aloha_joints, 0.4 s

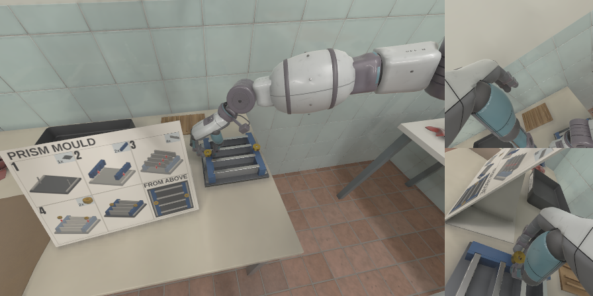R joints 121 45 -113 112 100 -36 -21, 623 -44 76, -2 0 -100, 19 98 0, 20, tips 20 35 153, 30 76 154, 6 74 154. L joints 130 16 -59 96 69 -115 69, 665 -73 589, 0 0 -100, -100 0 0, 119, tips 22 14 152, 30 -130 154, 6 -130 154. Torso joints 461. Base. Head -11 49. Camera 203 -16 576, 65 -13 -75, -20 -98 0
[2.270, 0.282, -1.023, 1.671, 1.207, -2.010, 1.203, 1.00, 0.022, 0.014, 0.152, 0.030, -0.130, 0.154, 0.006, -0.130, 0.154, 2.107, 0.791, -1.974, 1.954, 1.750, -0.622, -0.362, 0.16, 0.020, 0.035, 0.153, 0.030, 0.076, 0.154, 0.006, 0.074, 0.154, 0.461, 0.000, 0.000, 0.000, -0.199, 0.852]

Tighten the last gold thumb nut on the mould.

[2.271, 0.283, -1.022, 1.673, 1.208, -2.012, 1.203, 1.00, 0.022, 0.014, 0.152, 0.030, -0.130, 0.154, 0.006, -0.130, 0.154, 2.038, 0.831, -1.897, 2.097, 1.111, -0.713, 0.542, 0.04, 0.024, 0.061, 0.145, 0.029, 0.061, 0.149, 0.007, 0.068, 0.151, 0.460, 0.000, 0.000, 0.000, -0.198, 0.853]
